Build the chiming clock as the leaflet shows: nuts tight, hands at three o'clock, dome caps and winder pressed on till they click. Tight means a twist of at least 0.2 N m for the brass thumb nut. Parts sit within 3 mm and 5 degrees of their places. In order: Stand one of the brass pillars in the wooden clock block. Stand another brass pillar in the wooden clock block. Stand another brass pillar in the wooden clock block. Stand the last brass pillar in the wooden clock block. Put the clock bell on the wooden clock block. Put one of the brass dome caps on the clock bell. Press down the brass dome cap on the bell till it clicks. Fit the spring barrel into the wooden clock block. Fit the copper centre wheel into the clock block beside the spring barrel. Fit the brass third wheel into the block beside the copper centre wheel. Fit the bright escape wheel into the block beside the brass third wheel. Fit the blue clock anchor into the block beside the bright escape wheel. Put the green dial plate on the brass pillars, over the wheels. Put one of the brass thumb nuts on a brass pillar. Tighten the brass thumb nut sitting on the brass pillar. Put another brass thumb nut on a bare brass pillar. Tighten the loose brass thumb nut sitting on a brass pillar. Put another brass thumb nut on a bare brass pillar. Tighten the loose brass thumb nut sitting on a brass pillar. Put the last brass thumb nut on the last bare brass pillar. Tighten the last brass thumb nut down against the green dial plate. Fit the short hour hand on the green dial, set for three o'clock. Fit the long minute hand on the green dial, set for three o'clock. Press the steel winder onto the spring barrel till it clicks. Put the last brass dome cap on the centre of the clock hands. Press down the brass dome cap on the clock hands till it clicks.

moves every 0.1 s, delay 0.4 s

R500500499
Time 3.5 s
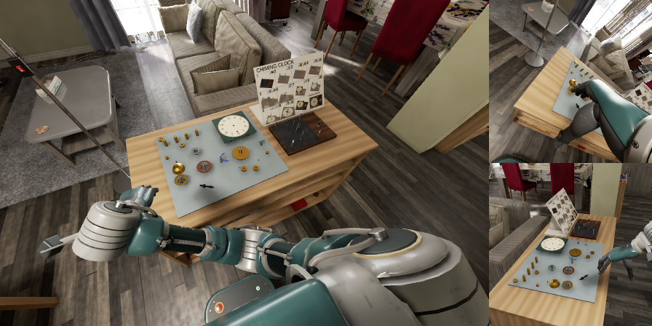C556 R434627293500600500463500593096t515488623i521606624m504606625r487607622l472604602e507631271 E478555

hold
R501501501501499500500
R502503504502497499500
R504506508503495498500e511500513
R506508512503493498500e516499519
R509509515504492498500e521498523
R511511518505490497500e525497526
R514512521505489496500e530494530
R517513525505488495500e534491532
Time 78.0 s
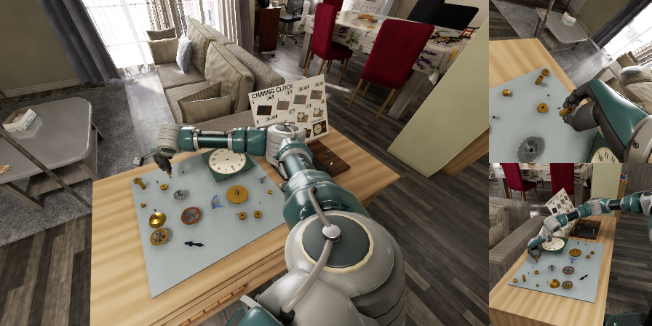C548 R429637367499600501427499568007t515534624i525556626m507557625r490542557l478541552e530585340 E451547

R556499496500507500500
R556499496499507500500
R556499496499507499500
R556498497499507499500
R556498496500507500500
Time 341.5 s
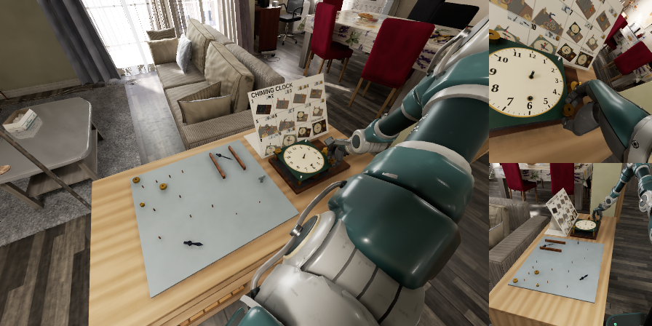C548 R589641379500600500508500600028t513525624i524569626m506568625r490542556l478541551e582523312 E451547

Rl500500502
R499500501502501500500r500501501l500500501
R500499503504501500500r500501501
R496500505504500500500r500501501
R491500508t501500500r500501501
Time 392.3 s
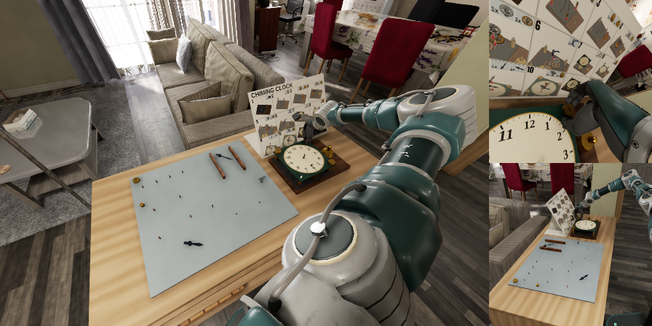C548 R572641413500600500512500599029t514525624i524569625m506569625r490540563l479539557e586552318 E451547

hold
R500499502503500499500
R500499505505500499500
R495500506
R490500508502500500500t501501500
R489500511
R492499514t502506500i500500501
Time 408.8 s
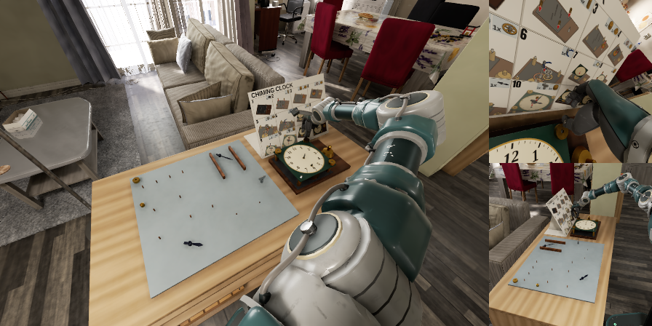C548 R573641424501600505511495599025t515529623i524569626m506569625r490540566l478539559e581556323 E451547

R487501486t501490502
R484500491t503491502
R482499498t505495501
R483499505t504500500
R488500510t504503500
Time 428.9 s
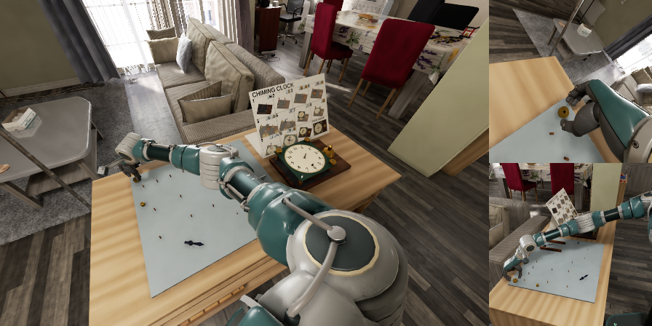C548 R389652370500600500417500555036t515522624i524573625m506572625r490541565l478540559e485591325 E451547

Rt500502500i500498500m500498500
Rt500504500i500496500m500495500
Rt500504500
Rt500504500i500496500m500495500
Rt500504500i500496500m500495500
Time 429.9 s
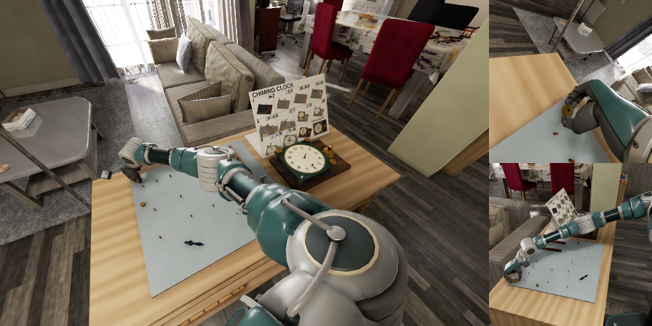C548 R389657370500600500417500555022t515528624i524566625m506564625r490541565l478540559e484592325 E451547

Rt501514496r500500497l501500497
Ri499493498m500493497r500500497
Rm500493498r500500497l501500498
Rr500500497l500500498
Rl500500498
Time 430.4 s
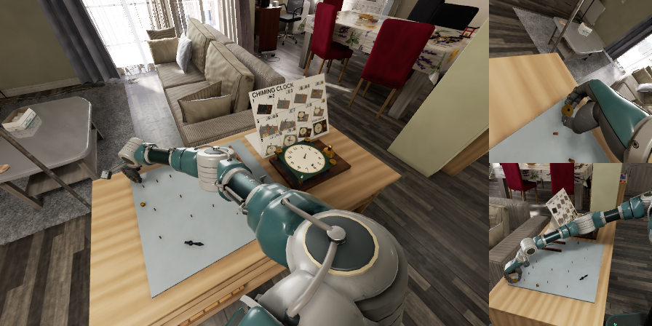C548 R389657370500600500417500555019t515530624i524565625m506563625r490541564l479540558e484592325 E451547

Rr500501497l500500498
hold
R501497499r500501498l500501498
R502487499
R504475498
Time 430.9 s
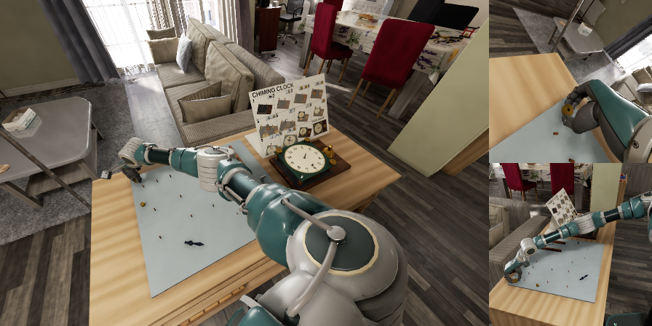C548 R389657370500600500417500555018t515530624i524565625m506562625r490540559l479540554e484592325 E451547

R515468498r499501499l500501499
R529467497
R541468497
R546469497
R550473497
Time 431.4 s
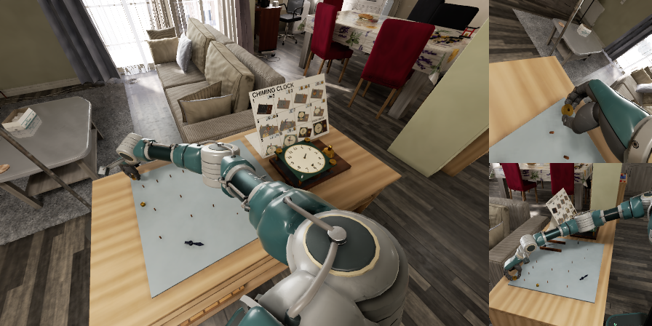C548 R390651370500600500417500555018t515530624i524565625m506562625r490541557l478541552e486590327 E451547

R552477496499499499500
R554484496e554489510
R555490496
R557496496
R557498496499499500500
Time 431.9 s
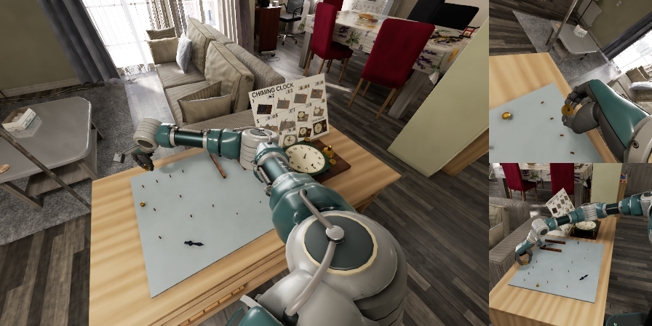C548 R411636369500600501417499555018t515530624i524565625m506562625r490542556l478542551e510587337 E451547

R557500496
R557500497
R557500496
R557499496
R556499496500499499500
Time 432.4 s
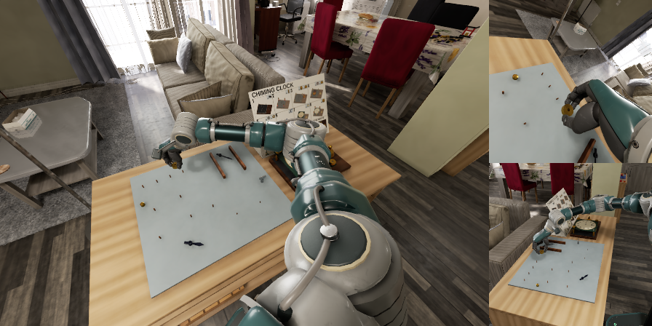C548 R439632367500600500416499554018t515530624i524565625m506562625r490542556l478542551e539582339 E451547

R556500497
R556500497499499500500
R557500496
R557499496
R556499496
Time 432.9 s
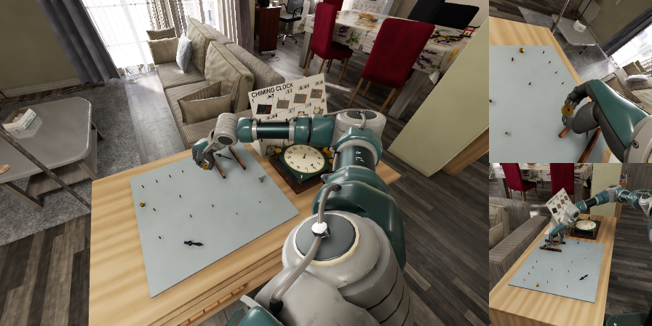C548 R468632366500600501415500553018t515530624i524565625m506562625r490542556l478542551e565571333 E451547

R556499496e524466473
R556500496500499500500e523469471
R556499496
R556499496
R556499496
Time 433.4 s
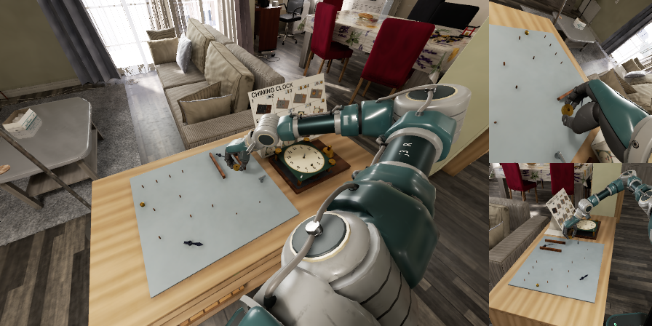C548 R496632364500600500415500552018t515530624i524565625m506562625r490542556l478542551e583552321 E451547

R555499496500499499500
R555498496
R554498496499499500500
R552498496
R548500497500499500500
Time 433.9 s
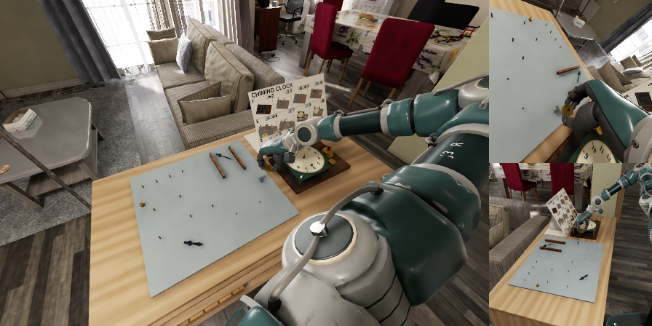C548 R526632363500600501415500552018t515530624i524565625m506562625r490542556l478542551e594538306 E451547

R533508498
R518515499
R505513499
hold
hold
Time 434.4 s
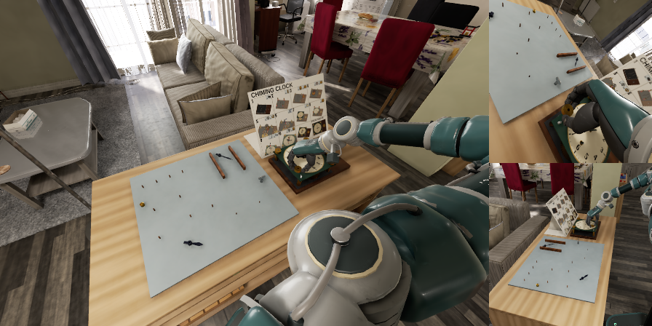C548 R550632362500600500414500551018t515530624i524565625m506562625r490542556l478542551e603543289 E451547

hold
hold
hold
hold
hold
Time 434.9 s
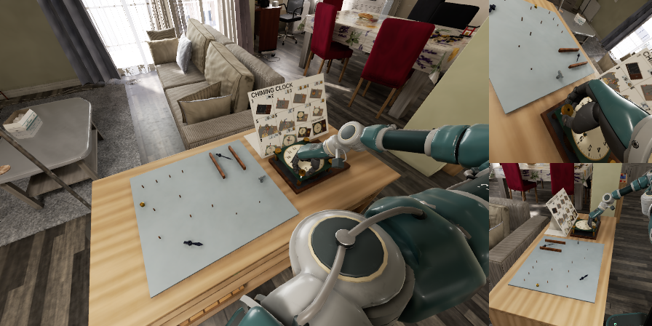C548 R555636361500600500414500551018t515530624i524565625m506562625r490542556l478542551e604546287 E451547

hold
R498500500
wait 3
R501502500502500501500
R501504500503500502500
R501503499
R500502499
R499503499
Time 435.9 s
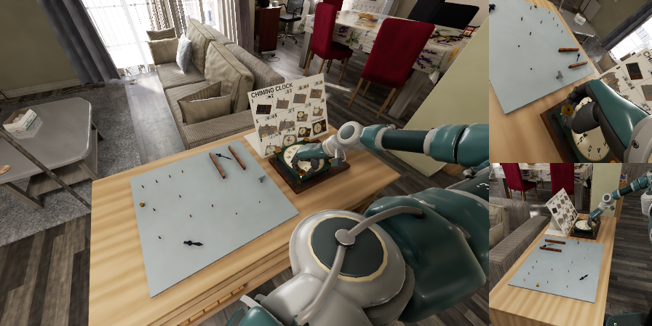C548 R555636362500600500414500551018t515530624i524565625m506562625r490542556l478542551e604546288 E451547

R499505500
R499504500
hold
R499500499501500500500
hold
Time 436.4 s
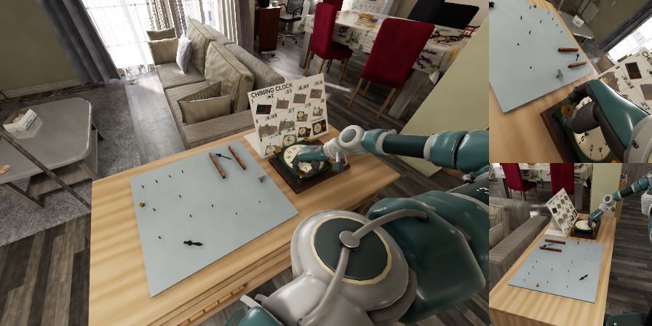C548 R555639362498600503414497551018t515530624i524565625m506562625r490542556l478542551e605548287 E451547

hold
R498502500498500499500
R497503500496502498500
R497503500497512498500
R498501499499523499500e494479506
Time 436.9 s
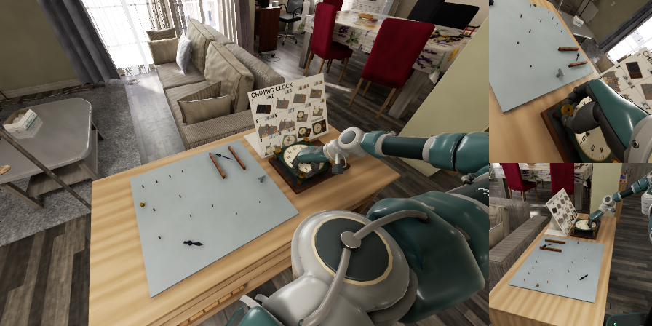C548 R555640362498600504414497551018t515530624i524565625m506562625r490542556l478542551e605549287 E451547

R499500499500529499500e490468509
R499500499500525499500
R499500499500518500500
R499500499500514500500
R499500499501513500500
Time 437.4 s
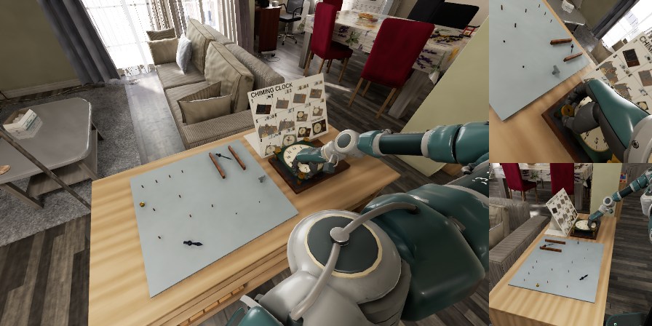C548 R555640362500600500426500568018t514529624i523564625m506561625r490542556l478542551e603543290 E451547

R499500499500513500500e467475531
R499500499500513500500
R499500499500512500500
R499500499500512499500t502511498i500495499m500495498r500501500
R499501499500509499500t501505499i500498499m500498499
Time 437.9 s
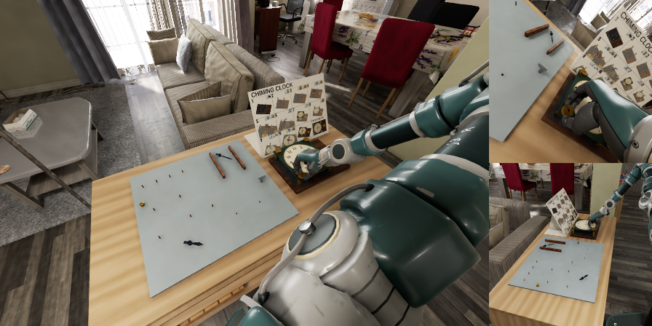C548 R555640362500600500450500586018t514529624i523564625m506562625r490542556l478542551e591525301 E451547

Rt500499500i500501500m500501500r500499500
Rm500501500r500499500
Rt501499500i500502500m500502500
R500500499t501498500i500503500m500502500
Rt501497500i500504500m500503500
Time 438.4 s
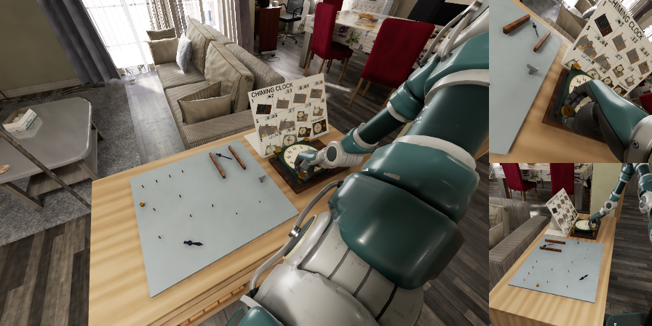C548 R555640362501600500467500594019t514528624i524563625m506562625r490543556l478542551e578517312 E451547

Ri500502500
Rt500499500i500501500m500504500r500500503l500499504
Ri500501500r500499504l500499503
Rr500499507l501498506
Rm500501500l501500503
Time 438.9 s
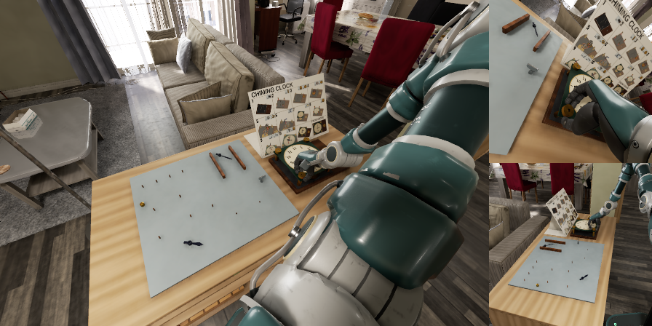C548 R555641362500600500467500594025t514526624i524567625m506565625r490542556l478542551e578517312 E451547

Rt501500500r500500504l500500503
Rr500500502l500500502
Rr500500502
hold
R498499501502500501500l501500501
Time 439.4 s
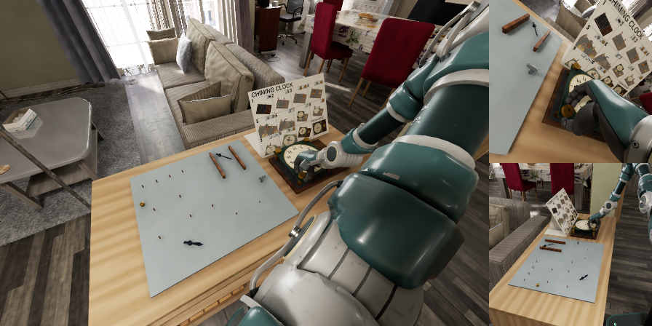C548 R555641362501600500467500594029t514524624i524569625m506569625r490541563l478540557e578517312 E451547

R497499503505500502500
R492500504505500502500
R488500504t500501500
R485500506
R486500509t502506499
R491500513t502508499
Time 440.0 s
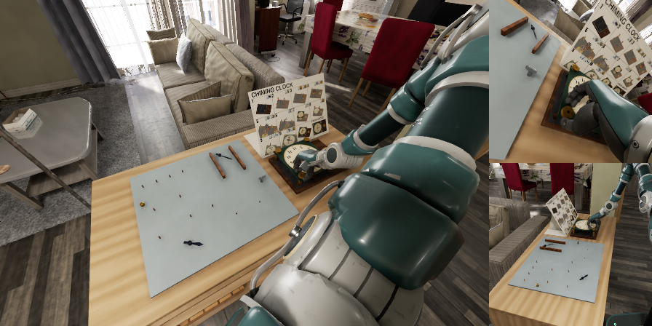C548 R554640363499600504467496594031t515523624i524569625m506569625r490541566l479540559e579517312 E451547

R497500516t500510499
R503499516t498510499
R509499513t496508499
R514499507t494504499
R516500501
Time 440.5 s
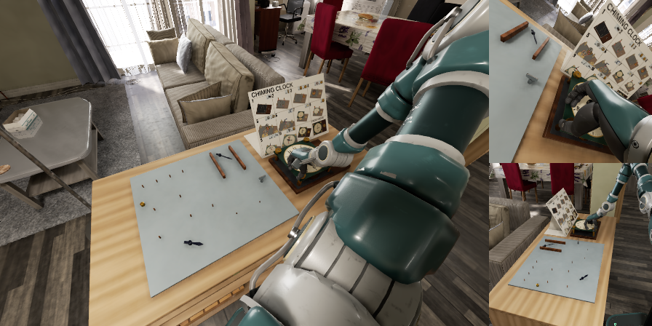C548 R549641367498600504467495594034t518520625i524569625m506569625r490541566l479540559e576519315 E451547

R514500495t496498500
R511500490t497495500
R506499486t499494501e509501491
R501499484t500493501
R495499486t502495501
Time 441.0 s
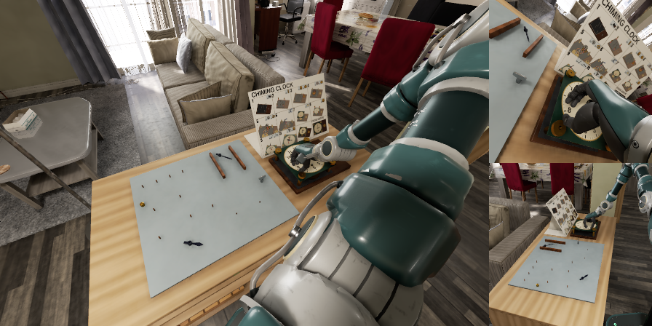C548 R554641371498600505467495594022t514531623i524569625m506569625r490541566l479540559e579521313 E451547

R490500488t503496501
R486500492t505497501
R484500496t506499501
R484499503t507502500
R485500509t507505500
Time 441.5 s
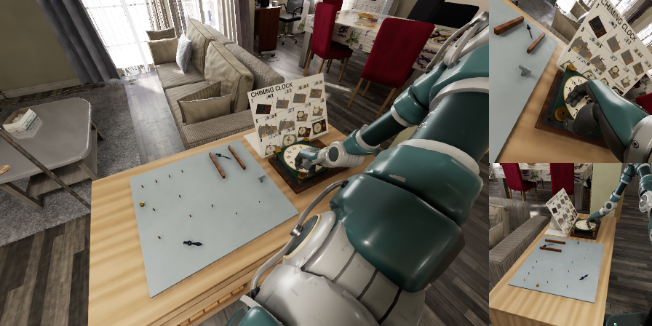C548 R556640365498600505467495594030t510524624i524569625m506569625r490541566l479540559e581519310 E451547

R490500514t505507499
R496499516t502509499
R504499514t499507499
R509499511t497505499
R513500506t495502500
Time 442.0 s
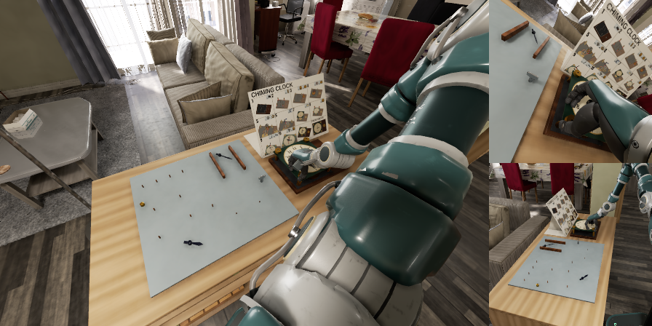C548 R549641366498600505467495594035t518518625i524569625m506569625r490541566l479540559e577519314 E451547

R515500501t494499500
R515500495t493497501
R512500490t494494501
R507500485t495492501
R502500483t498491501
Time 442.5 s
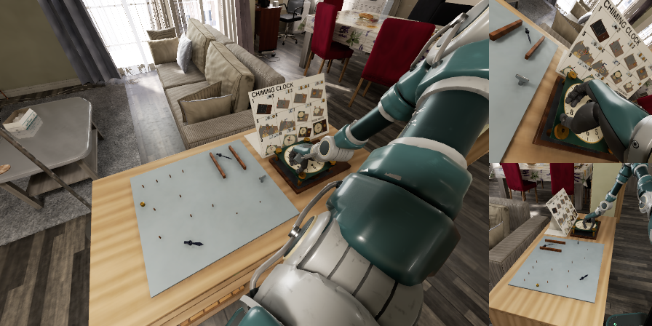C548 R552640372498600505467495594023t520531623i524569625m506569625r490541566l479540559e579520314 E451547

R495500484t500493501
R490500487t502495501
R486500492e497500504
R485499497t504500500
R485499504t504503500
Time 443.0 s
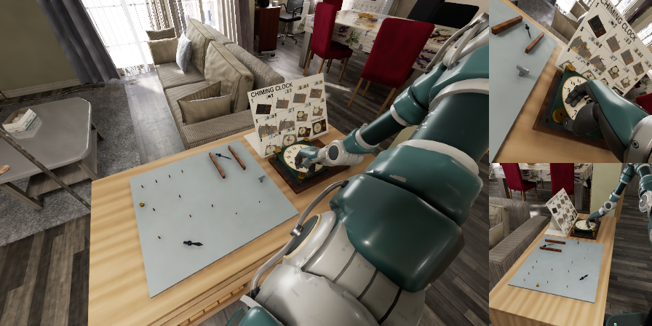C548 R556640366498600505467495594029t511524624i524569625m506569625r490541566l479540559e581520310 E451547

R487500508t504505499
R492500513t504508499
R497500515t502510499
R504499515t499510499
R510499513t497509499
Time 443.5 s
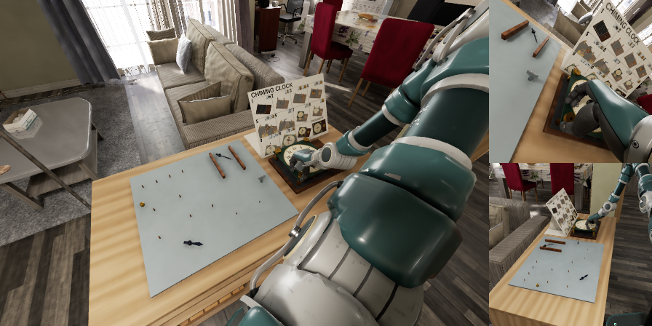C548 R551641364498600505467495594037t513517625i524569625m506569625r490541566l479540559e578519313 E451547

R514499508t495506499
R516500502t494502499
R515500495t495498500
R512499489t496496501
R506499486t498494501
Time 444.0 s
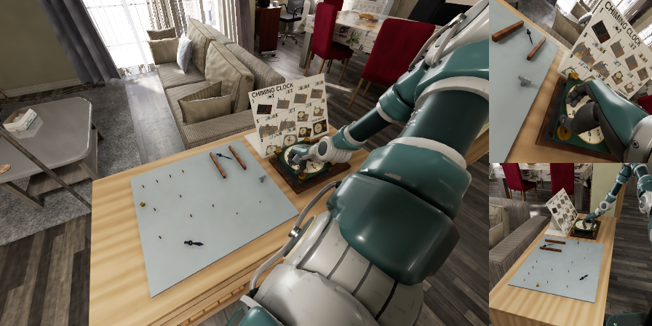C548 R551641371498600505467495594025t520529624i524569625m506569625r490541566l479540559e579521314 E451547

R501499484t500493501
R495499485t501495501
R490499488t503496501
R486500492
R483500497t506499501
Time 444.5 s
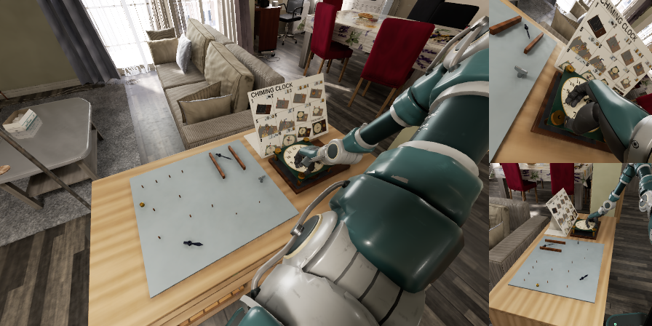C548 R556641368498600505467495594025t512528624i524569625m506569625r490541566l479540559e582521310 E451547

R484500504t507502500
R486500509t507505500
R491500514t505507499
R496499516t502509499
R503499515t499509499
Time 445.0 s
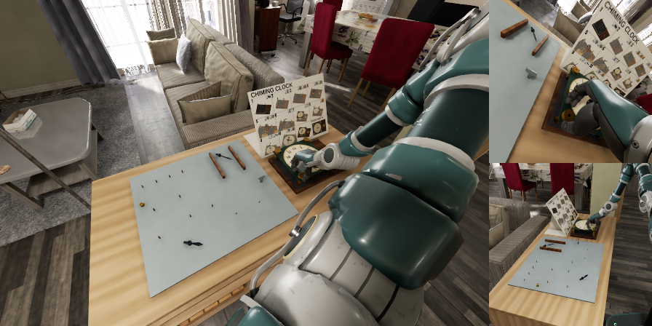C548 R552641364499600505467495594036t512518625i524569625m506569625r490541566l479540559e579519312 E451547

R509499511t497504499
R514499507t495502499
R515500501t494498500
R514500495t494496501e514506489
R511501489t495494501
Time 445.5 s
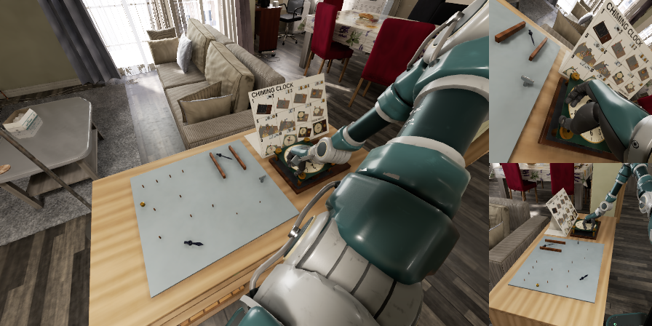C548 R549641369498600505467495594028t520525624i524569625m506569625r490541566l479540559e578520315 E451547

R506500486t497493501
R501500483t499492501
R495499484t501493501
R492499486t503496501
R493500488498500499500t504498501
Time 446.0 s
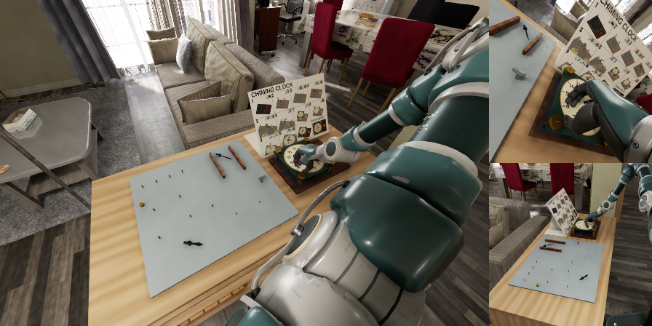C548 R556640369498600505467495594024t513530623i524569625m506569625r490541566l479540559e582521310 E451547

R497500491495500498500t504500500
R499500495t502502500
Rt501503499
R500500498499500500500
hold
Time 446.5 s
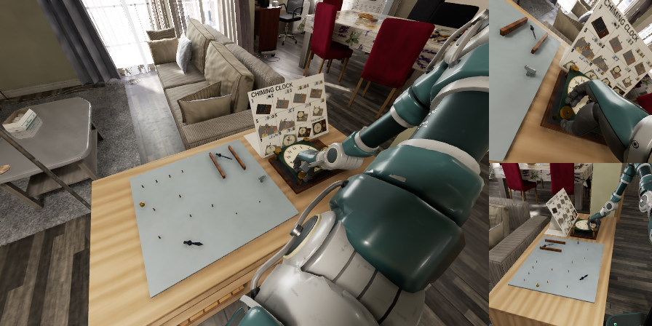C548 R555641363499600503467497594033t514521625i524569625m506569625r490541566l479540559e581519310 E451547

Rt499501500
hold
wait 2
R497498503503500501500
R495497505505500502500
R490498505505500501500
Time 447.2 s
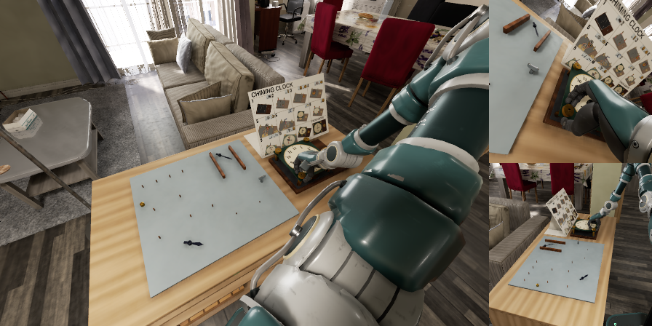C548 R555641362500600500467500594030t515524624i524569625m506569625r490541566l479540559e580518311 E451547

R486499504
R485499506t501504500
R487499511t502507499
R493499514
R498499515t500510499
R505499514t498508499
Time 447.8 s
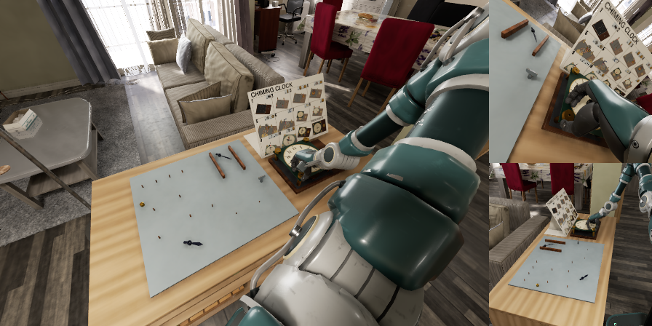C548 R552640364499600505467495594034t514520625i524569625m506569625r490541566l479540559e579518312 E451547

R510500511500500500500t496506499
R513500505t498500500
R514499500t498497500
R513499494t500495501
R510500489e513504489
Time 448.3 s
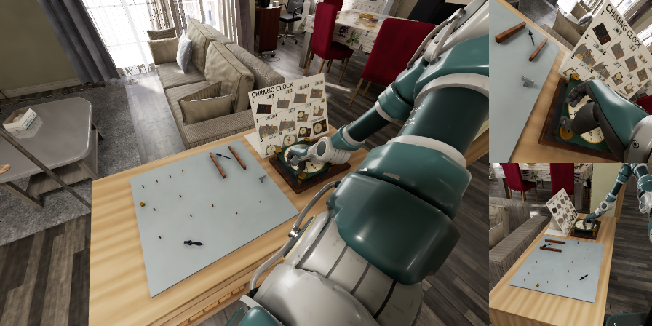C548 R549640369499600505467495594028t517526624i524569625m506569625r490541566l479540559e578520314 E451547

R505500485t500494501e510502491
R500500483t501492501
R494500483t502491501
R488500486t504492501
R484500492t505495501
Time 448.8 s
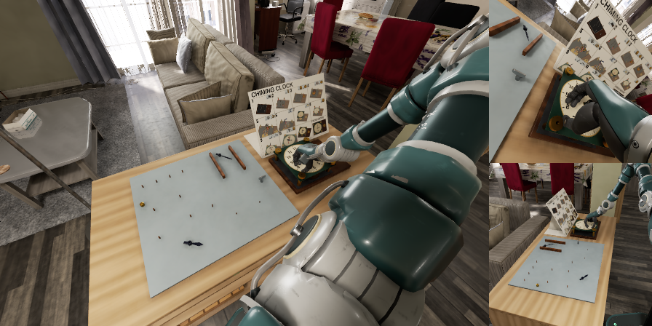C548 R556640370499600505467495594024t514530623i524569625m506569625r490541566l479540559e582521310 E451547

R482500498t506499501
R485500504t504502500
R488500509t503505500
R494500513t500505500
R499499514t498506499
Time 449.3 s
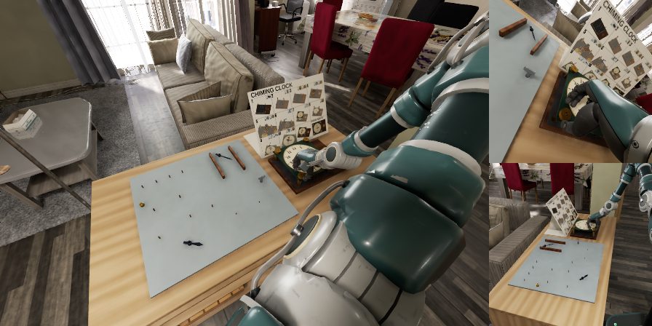C548 R553640364499600505467495594035t514518625i524569625m506569625r490541566l479540559e581519310 E451547

R505499512t497505499e499504503
R509499510t495505499
R514499506
R515500500t493500500
R514500493
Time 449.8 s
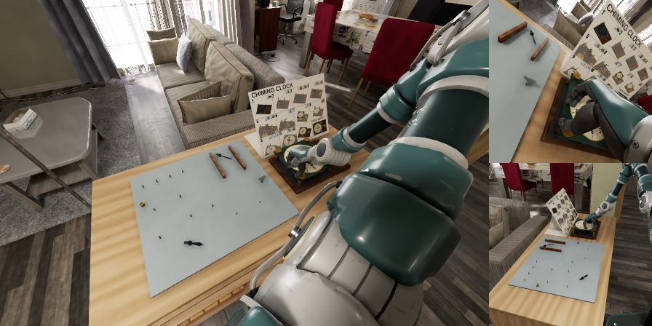C548 R549641368499600505467495594032t519522625i524569625m506569625r490541566l479540559e578520314 E451547

R510500488t497497500
R505499486t499496501
R500499484t501494501
R494499485t503494501
R489500488t504496501
